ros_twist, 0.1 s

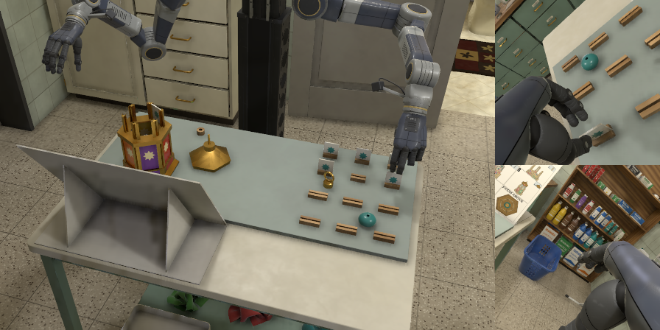R 421 -430 1004, 42 4 -90, 90 9 43, 96, tips 15 -12 123, 21 106 124, 4 106 125, -13 107 122, -28 104 102. L 426 556 926, 0 0 -100, -100 -6 0, 18, tips 15 -30 124, 23 -63 125, 6 -63 125, -10 -40 66, -21 -39 59. Base. Camera 1598 583 1813, -73 -27 -63, -35 94 1

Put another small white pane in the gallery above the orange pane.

right_twist: {linear: {x: 0.000, y: 0.000, z: 0.000}, angular: {x: 0.00, y: 0.00, z: 0.00}}
right_gripper: {position: 0.096}
right_thumb: {thumb_x: 0.000, thumb_y: 0.000, thumb_z: 0.000}
right_index: {index_x: 0.000, index_y: 0.000, index_z: 0.000}
right_middle: {middle_x: 0.000, middle_y: 0.000, middle_z: 0.000}
right_ring: {ring_x: 0.000, ring_y: 0.000, ring_z: 0.000}
right_little: {little_x: 0.000, little_y: 0.000, little_z: 0.000}
left_twist: {linear: {x: 0.004, y: -0.003, z: -0.024}, angular: {x: 0.00, y: 0.00, z: 0.00}}
left_gripper: {position: 0.018}
left_thumb: {thumb_x: 0.000, thumb_y: 0.000, thumb_z: 0.000}
left_index: {index_x: 0.000, index_y: 0.000, index_z: 0.000}
left_middle: {middle_x: 0.000, middle_y: 0.000, middle_z: 0.000}
left_ring: {ring_x: 0.000, ring_y: 0.000, ring_z: 0.000}
left_little: {little_x: 0.000, little_y: 0.000, little_z: 0.000}
cmd_vel: {linear: {x: 0.000, y: 0.000}, angular: {z: 0.00}}
